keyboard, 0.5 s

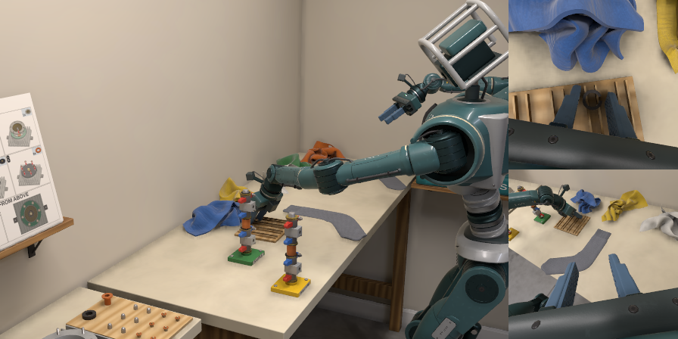R 464 458 2150, -80 57 -19, -22 1 97, 43. L 1 759 1956, -36 86 37, 71 -1 71, 35. Base. Camera 1605, 0 29 96, 100 0 0

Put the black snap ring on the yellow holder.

L> r12 x12
